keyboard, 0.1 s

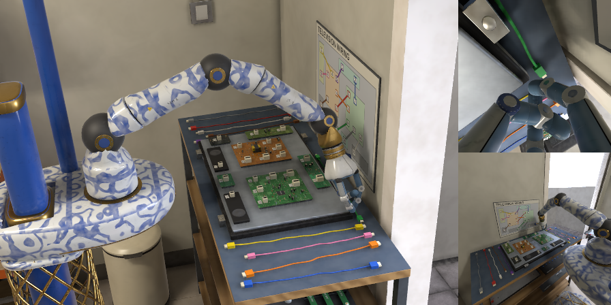R 276 1012 1469, 28 90 -33, 57 -43 -70, 12, tips 0 28 101, 2 -1 143, -10 7 147. Base. Camera 1053, -3 49 87, 100 6 0

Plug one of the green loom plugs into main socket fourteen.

> z12 index 2 2 1 middle -2 1 -1
